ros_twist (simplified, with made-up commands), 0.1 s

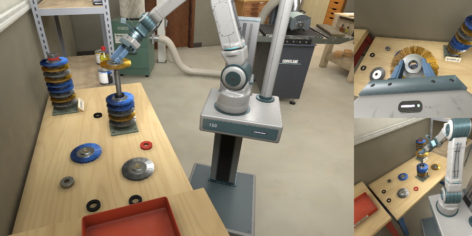R 122 -542 372, 56 -53 -64, -69 -73 0, 46. Base. Camera 1102 27 730, -82 -23 -52, -28 96 1

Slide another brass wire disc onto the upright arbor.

twist: {linear: {x: 0.012, y: -0.004, z: -0.041}, angular: {x: 0.00, y: 0.00, z: 0.00}}
gripper: {position: 0.036}
cmd_vel: {linear: {x: 0.000, y: 0.000}, angular: {z: 0.00}}
